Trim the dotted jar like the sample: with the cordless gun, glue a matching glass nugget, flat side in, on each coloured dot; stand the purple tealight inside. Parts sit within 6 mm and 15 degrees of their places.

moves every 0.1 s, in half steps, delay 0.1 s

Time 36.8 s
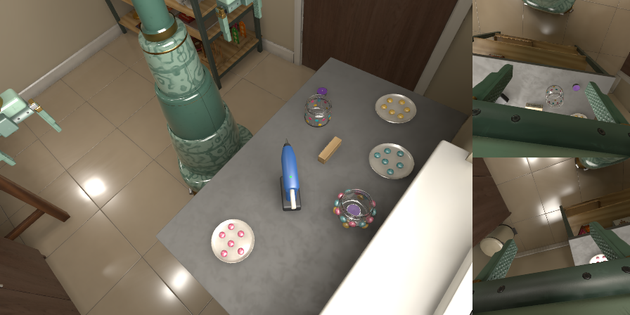C558 R363626347500600500572500569110e329559409 L486633439500600500572500570110e463575507

hold
R510496504500498497500 L507496501503508497500
R526492508497496492500 L516490501505518494500
R554486518495492485500 L534480502511538488500
R586480528492488476500 L551470504516560483500
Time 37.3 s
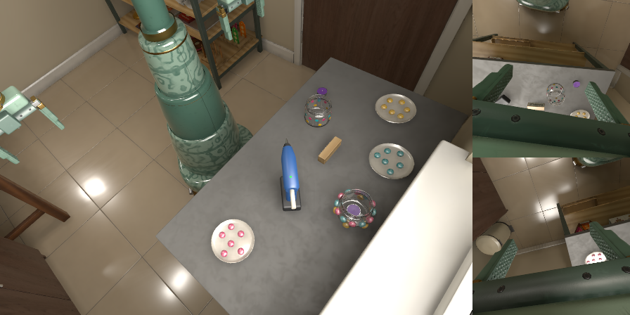C558 R367625348504600499570498571110e329559410 L488631439504600503578495563110e464575506

R609474536489484468500 L567462502523578478500
R621468540488480464500e520524538 L578456502526588475500
R629466544486480462500e528528537 L582452500526594472500
R630464543486480462500e534528534 L582452497527594471500
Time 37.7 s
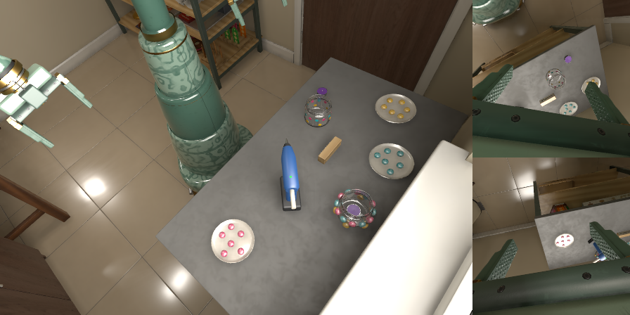C558 R391620356527596493559489580110e331563416 L503623439525596511596474506110e475572504

R629462544487480461500e538526530 L582450495527594471500
R629462544487480461500e542524528 L580450493529594472500
R630462546487480461500e548524528 L580450493529594472500
R629462544487480461500e552524527 L579452492527594474500
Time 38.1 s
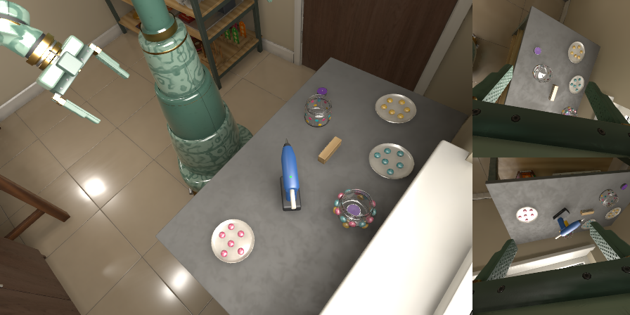C558 R418612365554584490543483589110e339569423 L520612437551586503568462438110e493566507

R627462546487480461500e554522524 L578452491527596474500
R627462548487480461500e557520521 L576450489526596472500
R626460547487480461500e559516517 L573450489526596472500
R626460547486480462500e563514512 L570452489527596474500
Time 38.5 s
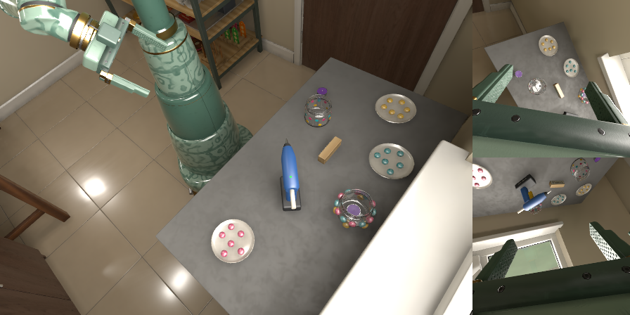C558 R446604375576564493524482595110e350573428 L537602435562576479503471404110e513552516

R626460547486480462500e567510508 L566454488527590474500
R625460549487480461500e568506504 L558458488523582475500
R623460547487480461500e572504499 L545466490518566481500
R620462547489480462500e575500493 L530476495512546487500
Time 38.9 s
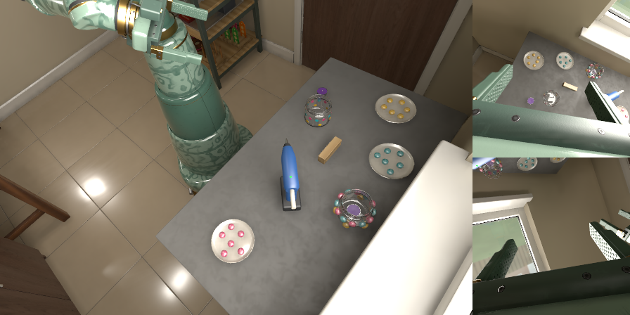C558 R473595384592540500506488599110e364576430 L550593433555571455441494419110e525535525

R616462546488480464500e578496491 L516486498507526493500
R606466542488482466500e578492491 L506494500
R583472534492486473500e566490494
R556482525495490482500
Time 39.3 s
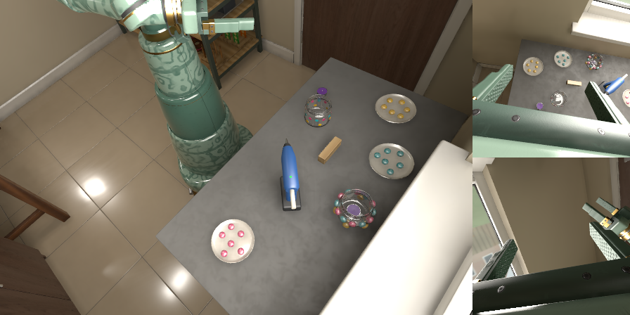C558 R497587394598516511490497599110e381575428 L553590433550571450429500430110e528529529

R529492513495494490500 L499498499
R509498505
hold
hold
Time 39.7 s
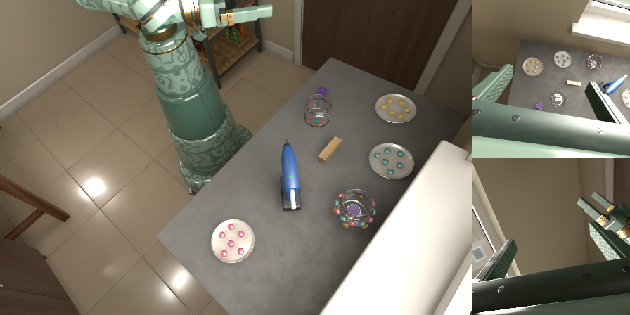C558 R503585396599510514486500599110e388574427 L553590433550571450429500430110e528529528

R500500500
hold
R500500500
R499504501e496506496 L499504499
R497514500e493514490 L497514500e499518501
R499524499e491524486 L499524501e497528503
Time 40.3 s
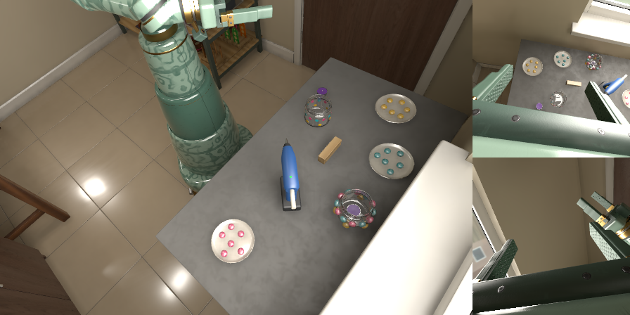C558 R503586396599510514486500599110e388574427 L553591432550571450429500430110e528529528

R500532500e491534486 L500532500e499536501
R500540500e493540487 L500540500e499544501
R500546500e494542489 L499548501e497548500
R499550501e495542490 L499550501e497548500
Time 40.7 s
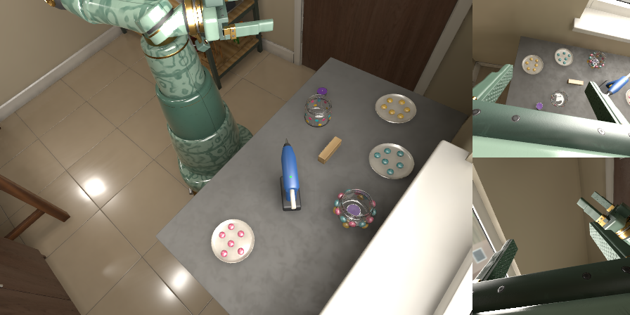C558 R503594396599510514486500599110e386580424 L553599432550571450429500430110e528537528

R499548501e496542493 L500548500e497548500
R499544499e497542494 L500542500e499546501
R500542500e497542494 L500540500e499544501
R500542500e497542494 L499542501e499542501
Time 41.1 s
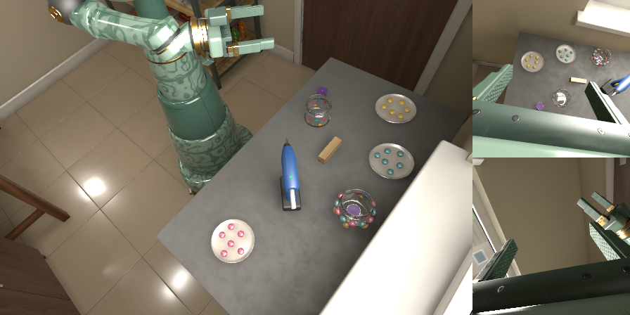C558 R502604396599510514486500599110e385589423 L553609432550571450429500430110e527547528

R499542501e497542494 L499544501e500544500
R499540501e496542496 L499540501e500544500
R500540500e498542496 L500540500e500544500
R499540499e497542494 L500540500e500544500
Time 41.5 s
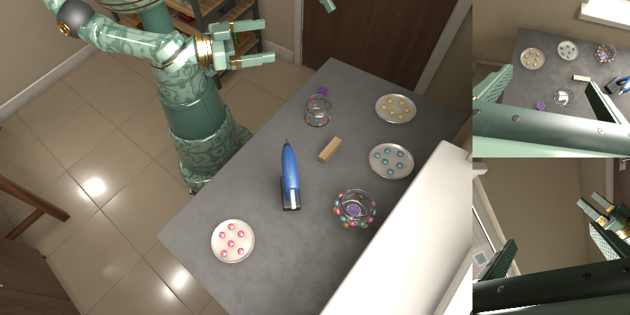C558 R503613396599510514486500599110e385598422 L553618433550571450429500430110e527556529

R499544499e497542494 L500542500e500544500
R500540500e498542496 L500540500e500542500
R499542501e497542497 L500542500e500544500
R499540501e497542497 L500540500e500542500
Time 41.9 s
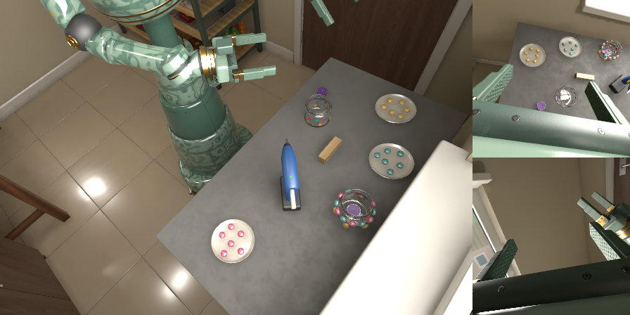C558 R503622396599510514486500599110e384607420 L553627432550571450429500430110e527566529

R500538500e497542494 L497538500e501542501
R500542500e497542494 L497542500e501544501
R500544500e497544494 L500544500e500546500
R499542501e496544496 L500540500e501544501
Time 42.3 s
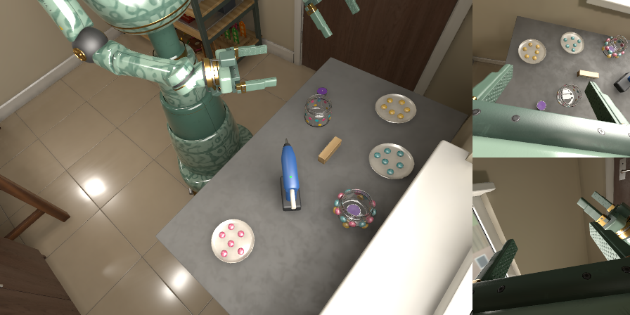C558 R503632396599510514486500599110e384617419 L553637432550571450429500430110e527575529

R499540501e496544496 L499542501e501544501
R499542501e497544494 L499542501e501544501
R500542500e497544494 L500542500e501546501
R500544500e497544494 L500542500e501548501
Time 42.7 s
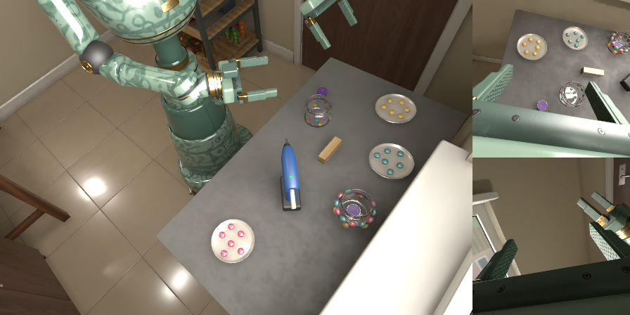C558 R502641396598510514486500599110e383626418 L553646433550571450429500430110e527585529

R499542499e496544493 L500542500e501546501
R499536499e494544492 L500536500e503542503
R500526500e494540489 L500526500e503536503
R500516500e495526490 L499516501e502526504
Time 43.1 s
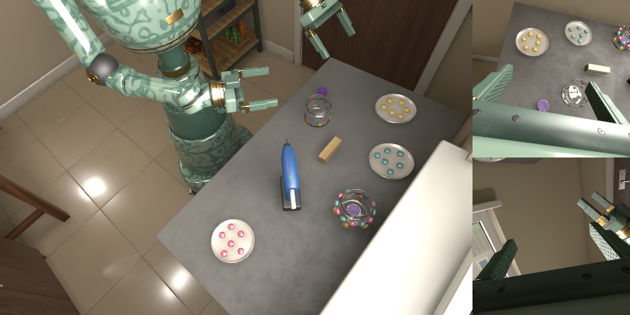C558 R502649396598510514486500599110e382635417 L553654432550571450429500430110e528594529

Re497508494 L499506501e499512501
R499500501
hold
hold
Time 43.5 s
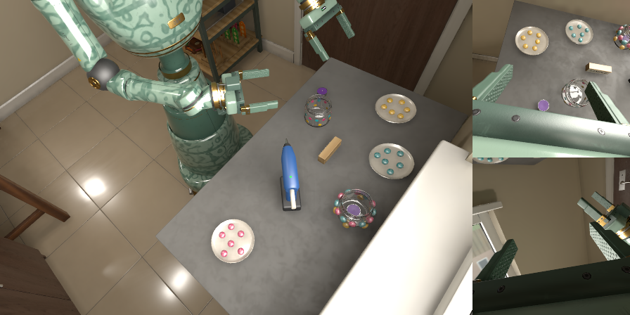C558 R502650396599510514486500599110e382639415 L553655433550571450429500430110e528598530

hold
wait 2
R499498501e497506494 L500498500e501504501
Re496514493 Le504508501
R500498500e496520493 Le506510503
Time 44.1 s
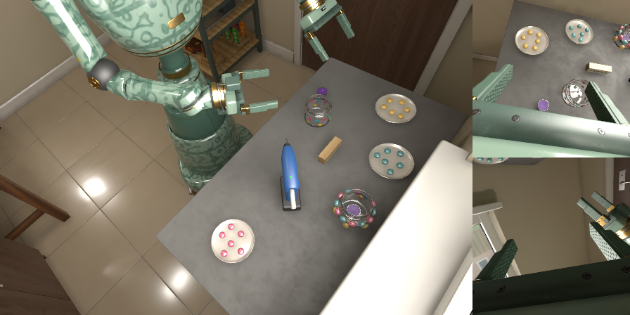C558 R502650396598510514486500599110e381639415 L553655433550571450429500430110e528598530

Re495522490 Le507512504
Re495526490 Le507516504
Re495530490 Le507518504
Re497536492 L500498500e509522505
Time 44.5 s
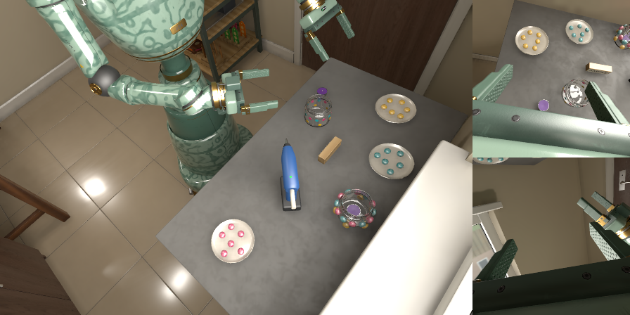C558 R503650396599510514486500599110e381644413 L553655433550571450429500430110e529601530

Re500540492 Le510524504
Re501542493 Le510524504
R500496500e503542494 Le511524502
Re506544497 Le511524502
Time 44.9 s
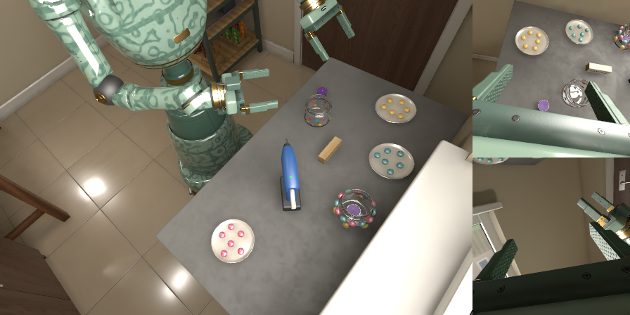C558 R502650396598511514486500599110e380652412 L553655433550571450429500430110e531606531

Re507544498 Le510526501
Re508544497 Le510526501
Re508542497 Le510526501
R499500501e511542497 Le510526501
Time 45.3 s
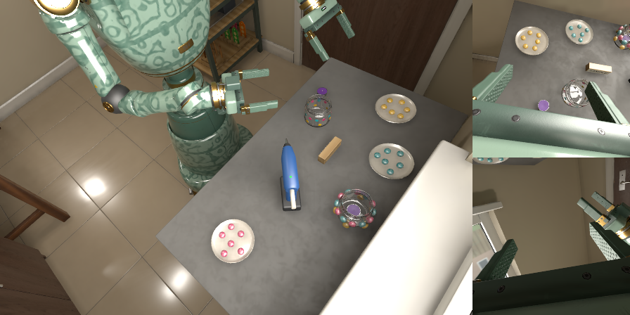C558 R502650396599511514486500599110e382661411 L553655433550571450429500430110e533611532

Re511542497 Le511526500
Re514542497 Le510526498
R500500500e514536497 L500500500e510522498
Re513530495 Le507520498
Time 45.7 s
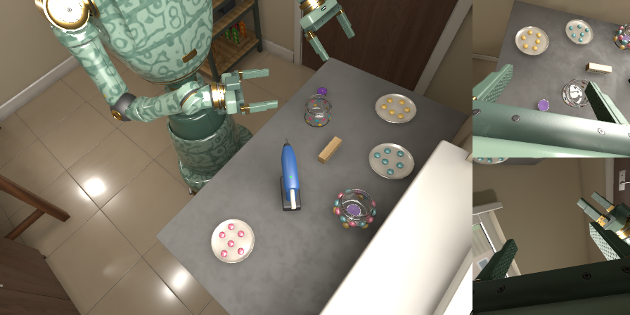C558 R502650396598511514486500599110e384670410 L553655433550571450429500430110e536617532

Re510524495 Le507516498
Re507520498 L500502500e504512498
R499502501 Le504508498
hold
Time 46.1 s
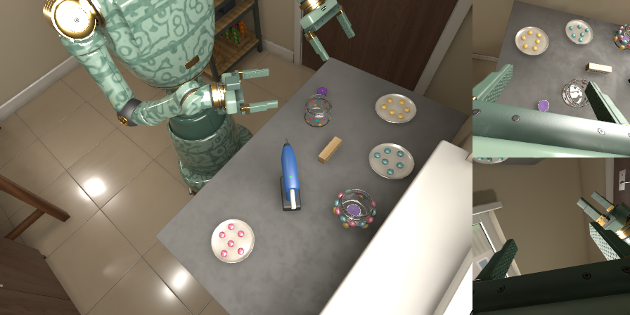C558 R502650396599510514486500599110e387676409 L553655432550571450429500430110e537620531

R500500500
hold
hold
B501499500
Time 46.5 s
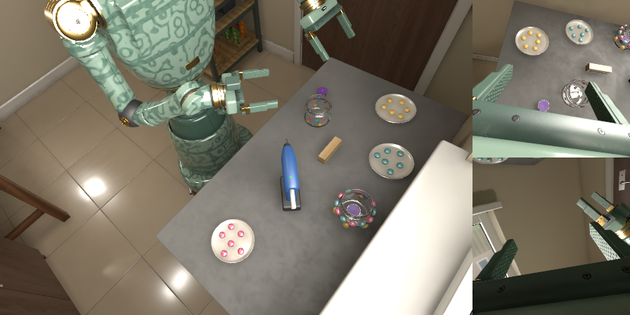C558 R502650396599510514486500599110e387677409 L553655432550571450429500430110e537620531

B504496497
B508490493
B514483489
B519478486
